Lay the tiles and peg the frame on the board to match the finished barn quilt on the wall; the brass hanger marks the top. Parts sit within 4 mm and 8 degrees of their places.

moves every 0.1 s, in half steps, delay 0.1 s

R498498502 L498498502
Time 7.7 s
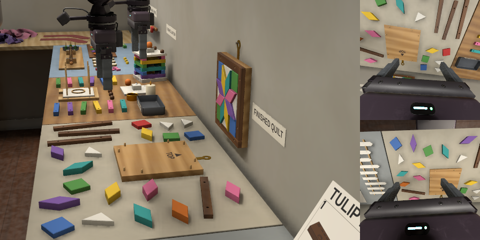C519 R455574538500600500473500596110e432465479 L469573621500600500473500596110e414485666

B503499499
B510498498
B519496496
B527494495
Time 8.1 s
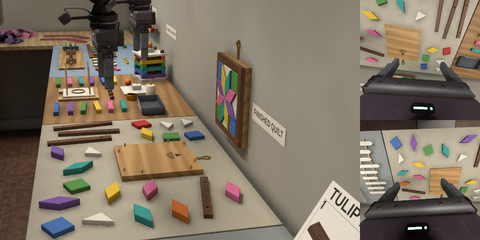C519 R457574538500600500473500596110e433465479 L472572621500600500473500596110e416485666

B535493493
L502502500 B540492492
B542491491
B541491492
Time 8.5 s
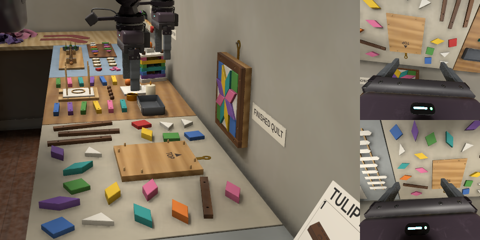C519 R474574537499600500475500597110e446465479 L490573619500600500475500597110e433485666

B539492492
B535493493
B529494494
B521495496
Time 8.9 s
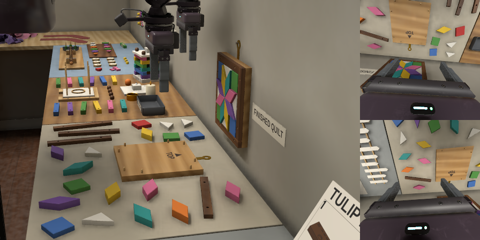C519 R490574535500600500478500597110e461465477 L508573617500600500478500597110e452485665

B512497498
hold
hold
hold
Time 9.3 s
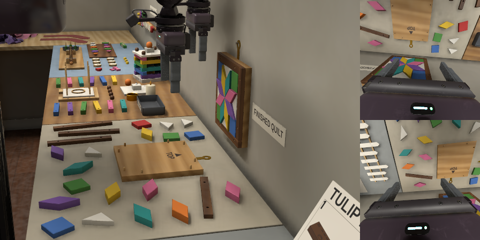C519 R494574534499600500478500598110e467465476 L513573616500600500478500598110e459485665

hold
hold
hold
hold
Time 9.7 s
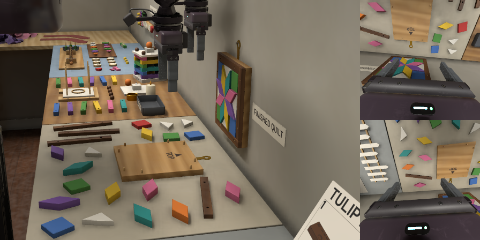C519 R493574535500600500478500598110e467465477 L512573616500600500478500598110e459485664

hold
hold
hold
hold
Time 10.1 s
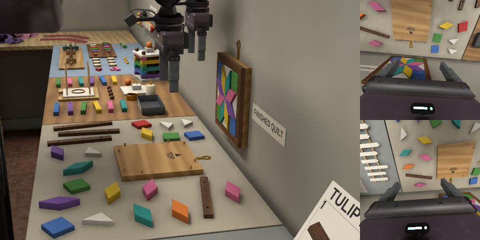C519 R493574534500600500478500598110e467465477 L512573616500600500478500598110e459485665

R500498498
R504498493
R507498485498498498500
R510498475499496496500e491494496
